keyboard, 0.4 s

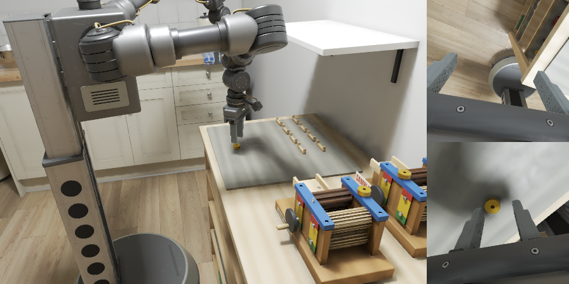R 60 509 1016, 0 100 0, -46 0 -89, 41. L 19 355 1443, 0 100 0, 32 0 -95, 110. Base. Camera 575, -2 46 89, 100 5 0

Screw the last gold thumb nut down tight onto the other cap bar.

R> a2 f10 w8 q2
